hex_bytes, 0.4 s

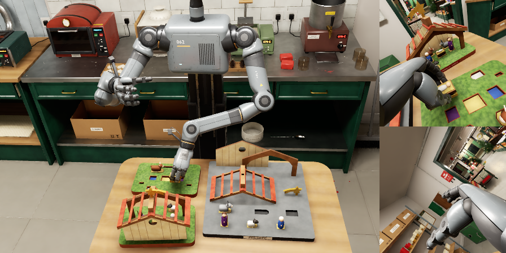R -210 649 1096, 94 -17 -29, -31 -13 -94, 96, tips 17 -13 122, 29 106 123, 6 107 125, -18 107 121. L -148 1167 1186, -28 96 3, 14 1 99, 25, tips 17 -22 124, 25 -64 124, 6 -64 125, -13 -42 57. Base. Camera 1251, -4 60 80, 100 7 0

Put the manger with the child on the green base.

8008008008008008000008008008008008008008008008008008008009FA9959597EC7E4815E3C800800800800800800800800800800800800800800800
